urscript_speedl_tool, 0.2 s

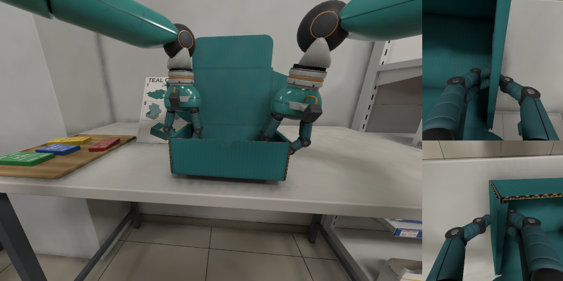R 155 137 331, -10 98 16, -99 -12 8, 3, tips 0 -8 143, 12 12 146, -12 11 146. L -71 134 397, 0 100 0, -100 0 9, 3, tips 0 11 145, 12 -9 146, -12 -10 146. Base. Head 5 18. Camera 193, 0 30 95, 100 0 0

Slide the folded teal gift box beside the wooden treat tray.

speedl(in_tool([0.000, 0.000, 0.000, 0.00, 0.00, 0.00]), a=5) # right
rq_move(255) # right
set_thumb([0.000, 0.000, 0.000]) # right
set_index([0.000, 0.000, 0.000]) # right
set_middle([0.000, 0.000, 0.000]) # right
speedl(in_tool([0.000, 0.000, 0.000, 0.00, 0.00, 0.00]), a=5) # left
rq_move(255) # left
set_thumb([0.000, 0.000, 0.000]) # left
set_index([0.000, 0.000, 0.000]) # left
set_middle([0.000, 0.000, 0.000]) # left
set_base([0.032, 0.169, 0.01])
set_head([0.00, 0.00])
